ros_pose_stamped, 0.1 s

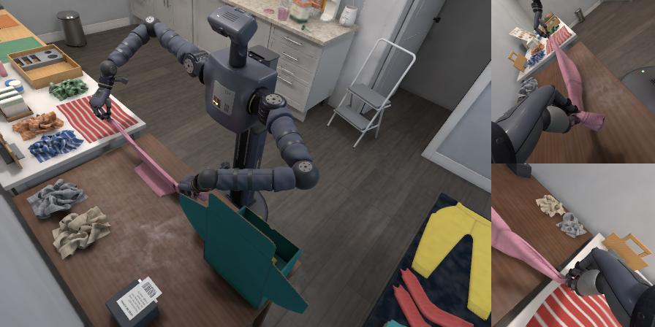R 455 -424 158, -3 10 -99, 94 33 0, 0, tips 15 40 125, 22 53 126, 2 50 125, -13 47 121, -28 49 109. L 428 181 132, -5 0 -100, -6 100 0, 0, tips 14 -41 125, 22 -51 126, 4 -50 127, -11 -42 119, -28 -49 110. Base. Camera 877 757 1057, -56 -43 -71, -69 72 11
right_pose: {position: {x: 0.4553, y: -0.4241, z: 0.1580}, orientation: {x: -0.578, y: -0.814, z: -0.029, w: 0.042}}
right_gripper: {position: 0.0000}
right_thumb: {thumb_x: 0.0152, thumb_y: 0.0397, thumb_z: 0.1251}
right_index: {index_x: 0.0219, index_y: 0.0529, index_z: 0.1264}
right_middle: {middle_x: 0.0017, middle_y: 0.0496, middle_z: 0.1246}
right_ring: {ring_x: -0.0127, ring_y: 0.0469, ring_z: 0.1214}
right_little: {little_x: -0.0278, little_y: 0.0493, little_z: 0.1090}
left_pose: {position: {x: 0.4281, y: 0.1807, z: 0.1322}, orientation: {x: 0.029, y: -0.999, z: 0.000, w: 0.027}}
left_gripper: {position: 0.0000}
left_thumb: {thumb_x: 0.0143, thumb_y: -0.0407, thumb_z: 0.1246}
left_index: {index_x: 0.0223, index_y: -0.0514, index_z: 0.1260}
left_middle: {middle_x: 0.0041, middle_y: -0.0504, middle_z: 0.1271}
left_ring: {ring_x: -0.0110, ring_y: -0.0420, ring_z: 0.1194}
left_little: {little_x: -0.0280, little_y: -0.0492, little_z: 0.1095}
base: {forward: 0.0000, left: 0.0000, turn_left: 0.000}

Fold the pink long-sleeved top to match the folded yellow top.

right_pose: {position: {x: 0.4553, y: -0.4242, z: 0.1579}, orientation: {x: -0.578, y: -0.814, z: -0.029, w: 0.042}}
right_thumb: {thumb_x: 0.0214, thumb_y: 0.0842, thumb_z: 0.0985}
right_index: {index_x: 0.0184, index_y: 0.0247, index_z: 0.1128}
right_middle: {middle_x: 0.0049, middle_y: 0.0396, middle_z: 0.1186}
right_ring: {ring_x: -0.0127, ring_y: 0.0474, ring_z: 0.1211}
right_little: {little_x: -0.0277, little_y: 0.0493, little_z: 0.1090}
left_pose: {position: {x: 0.4269, y: 0.1815, z: 0.1322}, orientation: {x: 0.029, y: -0.999, z: 0.000, w: 0.027}}
left_thumb: {thumb_x: 0.0210, thumb_y: -0.0827, thumb_z: 0.0986}
left_index: {index_x: 0.0176, index_y: -0.0244, index_z: 0.1119}
left_middle: {middle_x: 0.0053, middle_y: -0.0355, middle_z: 0.1183}
left_ring: {ring_x: -0.0112, ring_y: -0.0415, ring_z: 0.1186}
left_little: {little_x: -0.0279, little_y: -0.0500, little_z: 0.1095}
